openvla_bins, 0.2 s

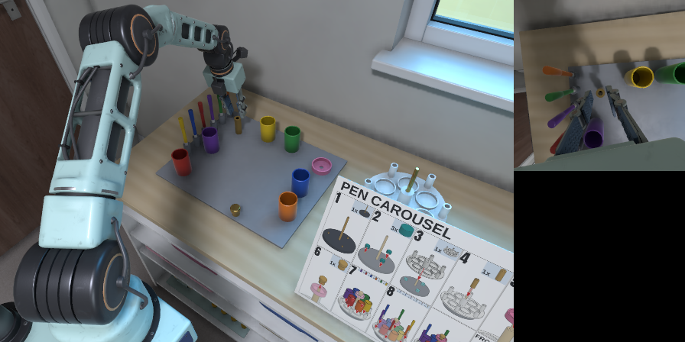R -64 -189 1139, 15 47 87, 91 28 -31, 32. Base. Camera 822, -4 -67 -74

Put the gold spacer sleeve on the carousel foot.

128 140 141 128 128 128 59 128 128 128
